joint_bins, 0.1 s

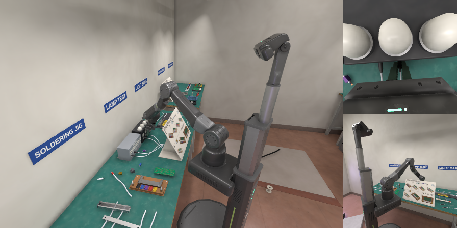R joints -2 67 64 16 32 -40, 736 -1 828, 30 16 -94, 50 -87 1, 11. Torso joints 528. Base. Camera -329 799 1666, 62 -65 -43, -73 -69 -1

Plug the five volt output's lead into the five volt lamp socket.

128 128 128 128 128 128 59 128 128 128 128
